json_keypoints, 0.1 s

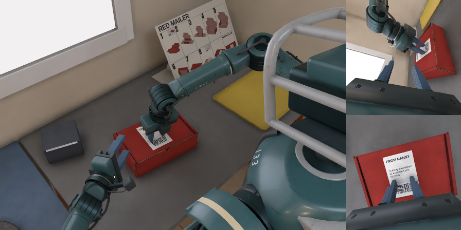R 504 45 87, 25 -2 -97, -8 -100 0, 34. L 459 189 174, 57 -82 -7, -12 0 -99, 50. Base. Camera -74 416 836, 57 -44 -69, -61 -79 -1
{"right": {"points": [473.0, 47.7, 203.5, 505.8, 72.0, 87.4, 501.3, 18.0, 87.5]}, "left": {"points": [390.1, 287.2, 182.1, 454.5, 189.0, 139.2, 463.2, 189.4, 208.7]}, "base": [0.0, 0.0, 0.000]}

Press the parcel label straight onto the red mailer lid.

{"right": {"points": [472.7, 48.1, 197.0, 505.0, 72.3, 80.8, 500.5, 18.3, 80.9]}, "left": {"points": [390.2, 287.0, 182.1, 454.6, 188.9, 139.2, 463.3, 189.2, 208.7]}, "base": [-0.1, 0.0, 0.000]}
